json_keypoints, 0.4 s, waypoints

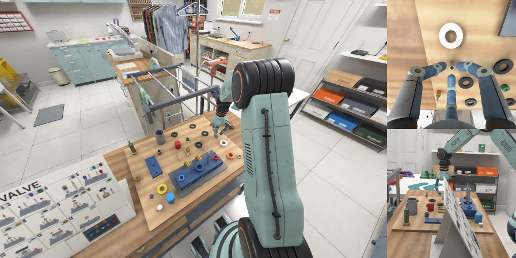R 431 -269 55, -1 0 -100, 50 86 -1, 24, tips 0 -20 147, 17 10 146, -17 10 146. Base. Camera 43 165 634, 60 -39 -69, -55 -84 0
{"arm": {"points": [431.8, -268.2, 175.4, 419.8, -287.3, 55.6, 441.7, -249.7, 55.3], "thumb": [0.0, -20.1, 146.9], "index": [17.0, 9.8, 146.3], "middle": [-17.0, 9.8, 146.3]}, "base": [0.0, 0.0, 0.000]}

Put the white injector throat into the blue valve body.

{"arm": {"points": [433.8, -267.4, 157.6, 421.7, -286.7, 37.7, 443.9, -248.6, 37.5], "thumb": [0.0, -20.0, 146.9], "index": [17.2, 9.8, 146.2], "middle": [-17.2, 9.8, 146.2]}, "base": [-0.1, 0.2, 0.000]}
